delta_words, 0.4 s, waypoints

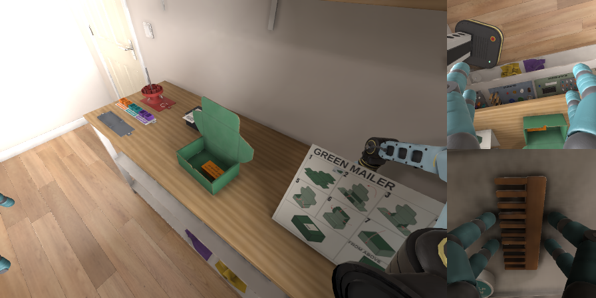R 502 632 419, 0 100 0, -73 0 68, 57, tips 19 -37 131, 19 37 131, -19 37 131, -19 -37 131. L -391 321 117, 0 100 0, -60 0 80, 112, tips 19 66 131, 19 -67 131, -19 -67 131, -19 66 131. Base. Camera 650, 0 71 71, 100 0 0

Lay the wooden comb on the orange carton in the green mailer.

R down 1 tipaway 0 close 22t500507500i500495500m500494500r500506500 L right 1 tipaway 0 close 1t500500500i500501501m500501500r500500500 B500500500
